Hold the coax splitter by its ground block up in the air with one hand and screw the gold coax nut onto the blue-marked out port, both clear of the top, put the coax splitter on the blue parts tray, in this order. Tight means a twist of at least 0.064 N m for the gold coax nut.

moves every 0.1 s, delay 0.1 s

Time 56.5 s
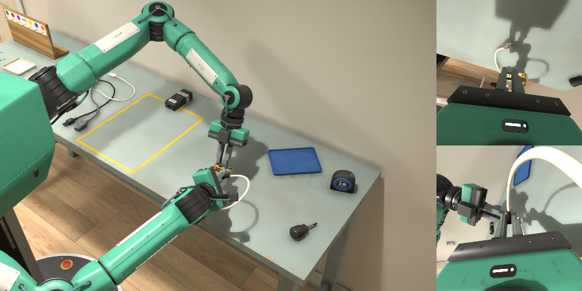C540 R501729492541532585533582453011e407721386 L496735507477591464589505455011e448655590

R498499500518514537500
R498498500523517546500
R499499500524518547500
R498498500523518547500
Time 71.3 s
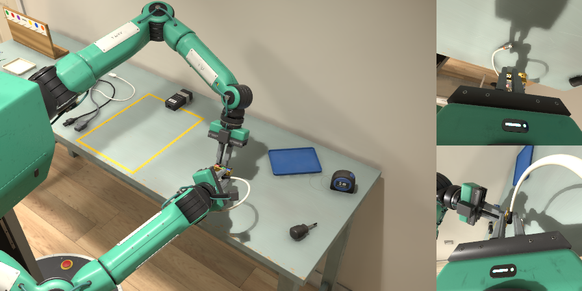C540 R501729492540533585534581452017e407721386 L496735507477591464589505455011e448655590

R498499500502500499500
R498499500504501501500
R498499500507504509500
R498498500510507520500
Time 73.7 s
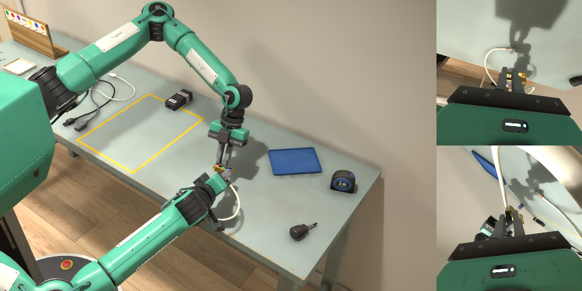C540 R500729492541531586434575505021e407721385 L496735507477591464589505455011e448655590

R499500499484489467500
R499499499480485458500
R498499499478484454500
R498498500478484455500
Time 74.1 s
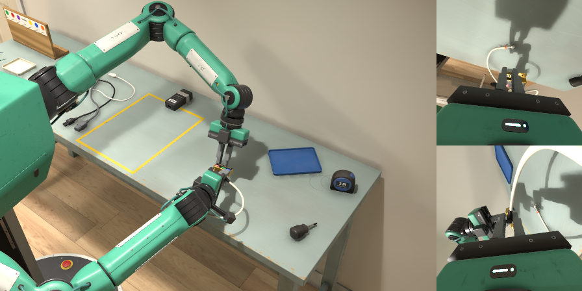C540 R501729492541531586480595476017e406722386 L496735507477591464589505455011e448655590

R499498500481486461500
R499498500485489470483
R499499499492494484500
R498498500498499496500
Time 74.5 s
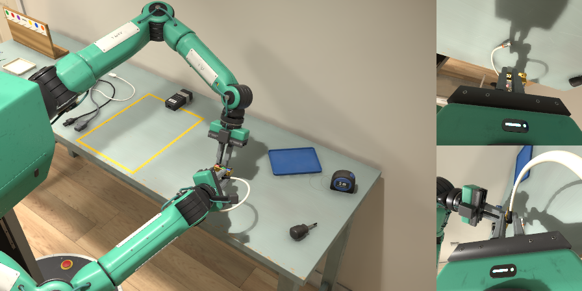C540 R501729492541531586533583455011e406722387 L496735507477591464589505455011e448655590

R498498500503502504500
R498498500505504510500
R498498500508506517500
R498498500511507521500
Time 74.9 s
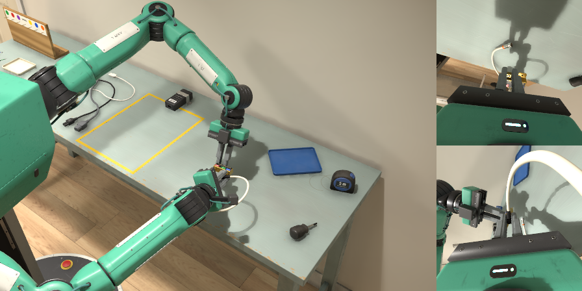C540 R501729492541531586524587457011e406722386 L496735507477591464589505455011e448655590

R498499500512508523500
R498498499512508524500
R498498499512508524500
R498498500512508523500
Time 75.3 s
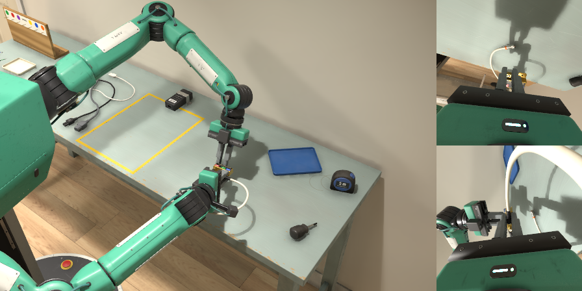C540 R501729492541531586487595472011e406722386 L496735507477591464589505455011e448655590

R498499500512508523500
R498498500512508523500
R498498500512508524500
R498498500512508523500
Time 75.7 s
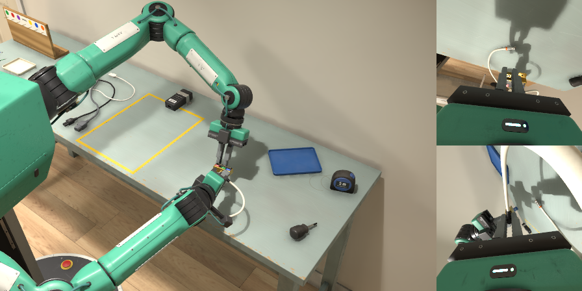C540 R501729492541531586452587491011e406721386 L496735507477591464589505455011e448655590

R498498500509507518500
R498498499506504512510
R498498499499499497506
R499499499491493482500
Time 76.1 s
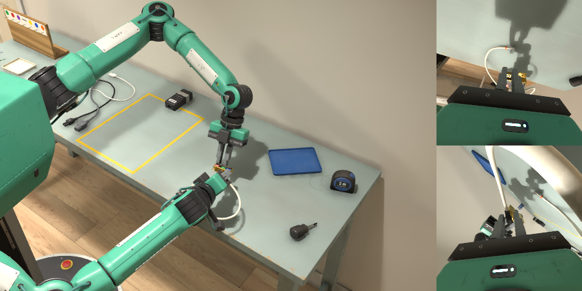C540 R500729492541531586434575505021e407720385 L496735507477591464589505455011e448655590

R499499500484488467500
R499499500480485458500
R498499500478484455500
R498499499478484455500
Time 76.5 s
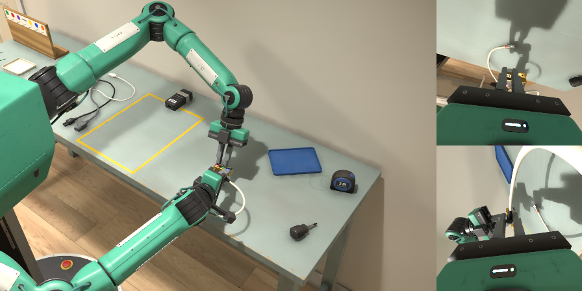C540 R501729492541531586480595476017e406721386 L496735507477591464589505455011e448655590

R498499500481486461500
R499499500486490470483
R499498500492494484500
R498498500498498496500
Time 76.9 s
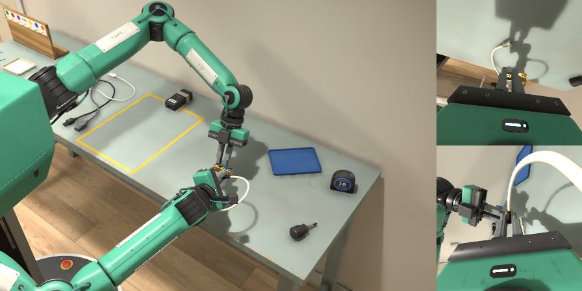C540 R501729492541531586533583455011e406722386 L496735507477591464589505455011e448655590

R498498500503502504500
R498498500506504510500
R498498499508506516500
R498498500511507521500
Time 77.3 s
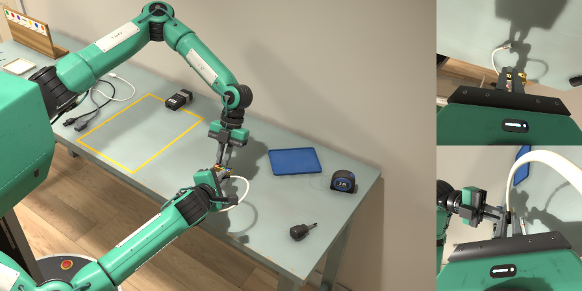C540 R501729492541531586524587457011e406722386 L496735507477591464589505455011e448655590

R498498500512508523500
R498498500512508524500
R498498500512508524500
R498498500512508524500
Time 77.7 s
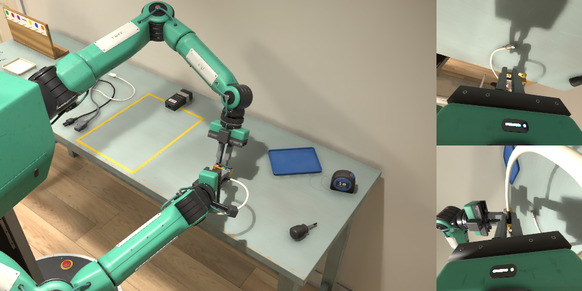C540 R501729492541531586487595472011e406721386 L496735507477591464589505455011e448655590

R498499500512508523500
R498498499512508523500
R498498499512508524500
R498498500511508523500
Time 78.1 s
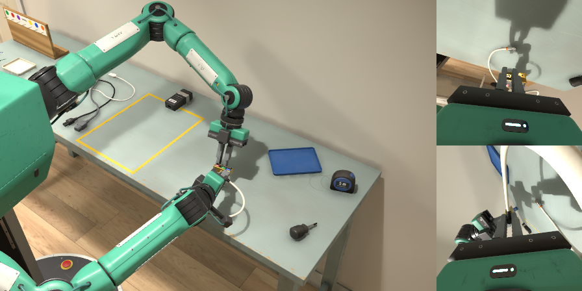C540 R501729492541531586452587492011e406721386 L496735507477591464589505455011e448655590

R498499500509507518500
R498498500507505513500
R498498499504502507500
hold
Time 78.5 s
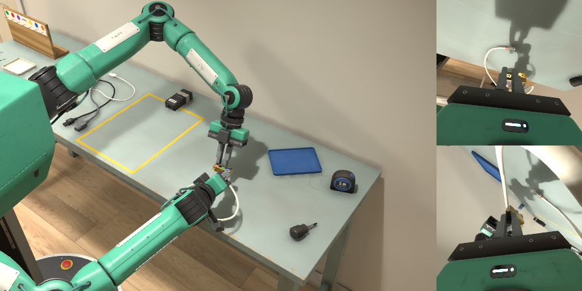C540 R501729492541531586432573507011e407720385 L496735507477591464589505455011e448655590

hold
R498498500500500500500
R498498500499499499510
R498498500496496490506
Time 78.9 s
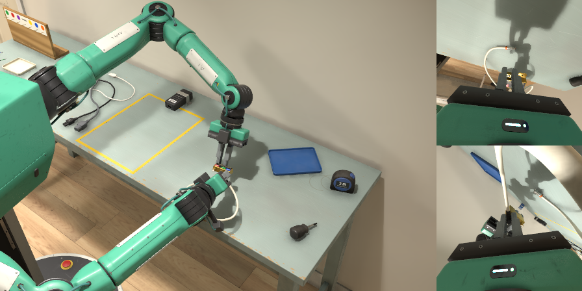C540 R501729492541531586432573507011e407720385 L496735507477591464589505455011e448655590

R499499499491493479500
R499500499484489467500
R499499500479485458500
R498499500478483455500
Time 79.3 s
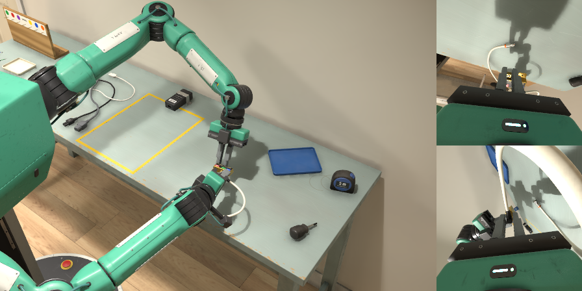C540 R501729492541531586463592485017e406721386 L496735507477591464589505455011e448655590

R498499499478484455500
R498499499481487461500
R499498500486490470483
R499498500492494484500
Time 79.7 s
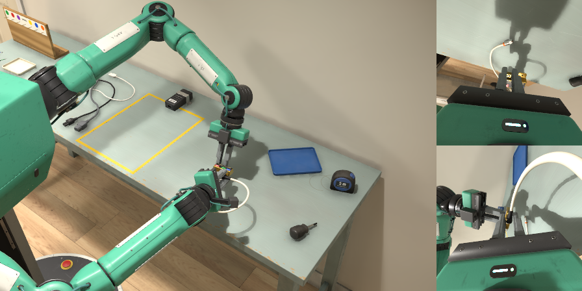C540 R500729492541531586525587457015e406722386 L496735507477591464589505455011e448655590

R499498500498498496500
R498498500502501504500
R498499500505504510500
R498498500509506516500
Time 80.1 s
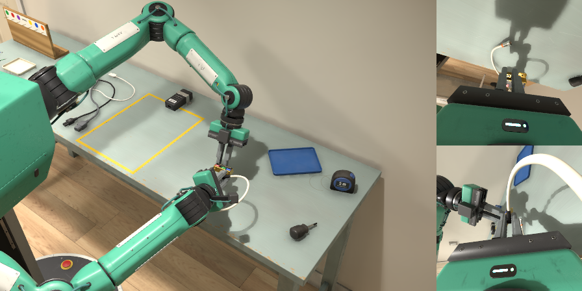C540 R501729492541531586530584456011e406722387 L496735507477591464589505455011e448655590

R498498500511507521500
R499498500512508524500
R498498500512508524500
R498498500512508524500
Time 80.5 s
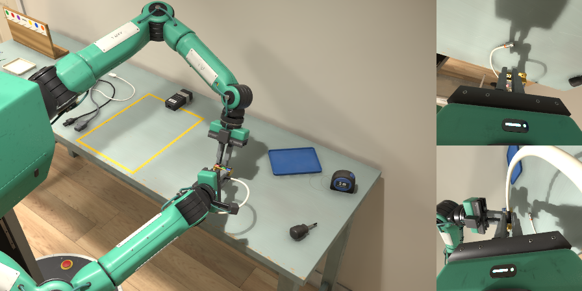C540 R501729492541531586497595468011e406722386 L497735507477591464589505456011e448655590

R498498500512508523500
R498498500512508523500
R498499500512508523500e500502503
R498499500512508524500
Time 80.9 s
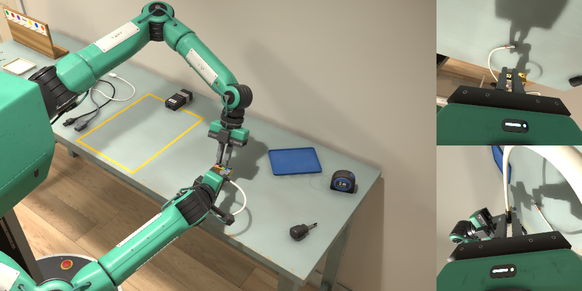C540 R501729492541531586461591486011e406721386 L496735507477591464589505455011e448655590

R498499500511508523500
R498498499509507519500
R498498499506504512510
R499498500499499497506
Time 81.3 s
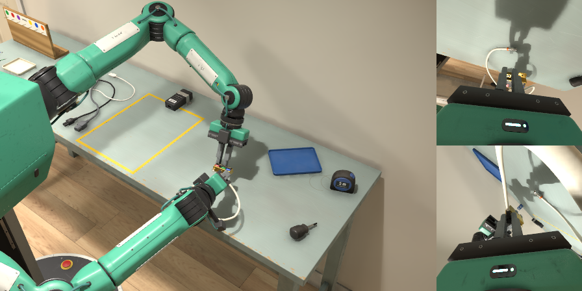C540 R500729492541531586434575504011e407721385 L496735507477591464589505455011e448655590

R499499500491493481500
R498499499484488467500
R498499499480485458500
R499499500478484455500
